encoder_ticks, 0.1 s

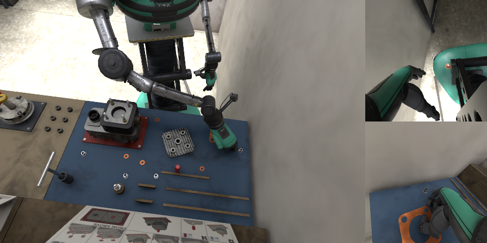R joints 61 0 -83 62 34 -47 57, 522 175 776, -8 19 -98, 93 36 0, 14, tips 17 26 107, 17 66 108, 6 44 64, -10 41 57, -22 41 51. L joints -48 5 0 122 0 -75 34, 73 212 636, -59 -27 -76, -63 -43 65, 96, tips 15 12 123, 21 -106 124, 4 -106 125, -13 -107 122, -28 -104 102. Torso joints 275. Base. Camera 779 -119 1522, -46 16 -87, 23 97 6
2746,2043,1102,2758,2434,1508,2701,14,17,26,107,17,66,108,6,44,64,-10,41,57,-22,41,51,1502,2103,2046,3439,2054,1198,2436,96,15,12,123,21,-106,124,4,-106,125,-13,-107,122,-28,-104,102,275,0,0,2048

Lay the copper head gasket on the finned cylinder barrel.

2753,2055,1108,2787,2436,1489,2705,0,17,32,104,18,58,105,6,45,63,-11,43,56,-21,41,51,1501,2103,2046,3440,2053,1199,2436,96,15,12,123,21,-106,124,4,-106,125,-13,-107,122,-28,-104,102,275,0,0,2048
